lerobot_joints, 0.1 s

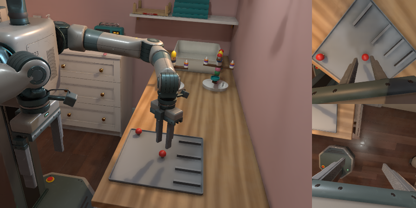R joints 107 86 -87 140 -74 102 -123, 343 -411 226, 0 0 -100, 0 -100 0, 128. L joints 85 9 -90 85 -95 89 -52, 614 -45 76, 0 0 -100, 79 -62 -1, 42. Torso joints 633. Base. Camera 685 -894 698, -11 88 -47, 99 16 5
{"right_j1.pos": 107.4, "right_j2.pos": 85.6, "right_j3.pos": -87.1, "right_j4.pos": 140.3, "right_j5.pos": -73.5, "right_j6.pos": 101.7, "right_j7.pos": -123.5, "right_grip.pos": 100, "left_j1.pos": 84.7, "left_j2.pos": 9.0, "left_j3.pos": -90.1, "left_j4.pos": 84.6, "left_j5.pos": -95.2, "left_j6.pos": 88.7, "left_j7.pos": -52.4, "left_grip.pos": 33, "t1.pos": 633.3, "forward.pos": 0.0, "left.pos": 0.0, "turn_left.pos": 0.0}

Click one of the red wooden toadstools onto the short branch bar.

{"right_j1.pos": 107.4, "right_j2.pos": 85.5, "right_j3.pos": -87.1, "right_j4.pos": 140.4, "right_j5.pos": -73.5, "right_j6.pos": 101.7, "right_j7.pos": -123.4, "right_grip.pos": 100, "left_j1.pos": 84.3, "left_j2.pos": 8.2, "left_j3.pos": -90.3, "left_j4.pos": 84.0, "left_j5.pos": -95.7, "left_j6.pos": 88.1, "left_j7.pos": -52.1, "left_grip.pos": 33, "t1.pos": 633.4, "forward.pos": 0.0, "left.pos": 0.0, "turn_left.pos": 0.0}
